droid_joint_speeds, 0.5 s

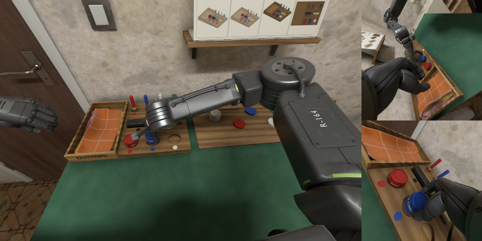R joints 98 22 -108 112 53 -65 84, 493 22 862, 0 -1 -100, 95 31 0, 43, tips 13 11 104, 18 67 105, 3 65 106, -10 59 102, -23 61 92. L joints 94 78 -78 105 123 -77 -72, 455 300 1001, 28 -2 -96, 9 100 1, 19, tips 16 -28 105, 18 -60 105, 3 -60 105, -10 -61 102, -23 -62 92. Torso joints 626. Base. Head -12 46. Camera 133 -15 1297, 68 -14 -72, -20 -98 0

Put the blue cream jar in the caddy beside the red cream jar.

[-0.04, 0.00, -0.02, -0.01, -0.03, 0.02, 0.00, 0.65, 0.000, 0.000, 0.000, 0.000, 0.000, 0.000, 0.000, 0.000, 0.000, 0.000, 0.000, 0.000, 0.000, 0.000, 0.000, 0.00, 0.00, 0.00, 0.00, 0.00, 0.00, 0.00, 0.77, 0.000, 0.000, 0.000, 0.000, 0.000, 0.000, 0.000, 0.000, 0.000, 0.000, 0.000, 0.000, 0.000, 0.000, 0.000, 0.000, 0.000, 0.000, 0.000, 0.00, 0.00]
